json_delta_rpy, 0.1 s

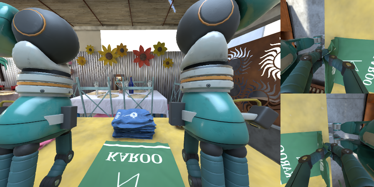R 299 -85 934, -21 2 -98, -98 4 21, 0, tips 0 -5 146, 12 0 146, -12 3 146. L 306 140 927, -22 1 -98, 97 -5 -22, 0, tips 0 0 144, 12 -4 147, -12 -4 147. Base. Head 0 10. Camera 201 0 1098, 99 0 -17, 0 -100 0

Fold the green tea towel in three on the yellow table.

{"right": {"position": {"x": -4.1, "y": 0.2, "z": -0.5}}, "left": {"position": {"x": -3.9, "y": 0.0, "z": -4.7}}}
